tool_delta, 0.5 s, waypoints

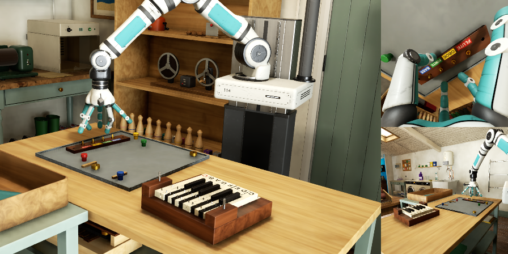R -311 479 1676, 0 100 0, -74 1 67, 64, tips 0 -40 147, 113 -37 129, 24 32 147, -24 32 147, -113 -36 129. Base. Camera 1358, 1 26 96, 100 -5 0

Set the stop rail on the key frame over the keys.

R498513532499500500499t500500500i500500500m500500500r500500500l500500500 B500499500
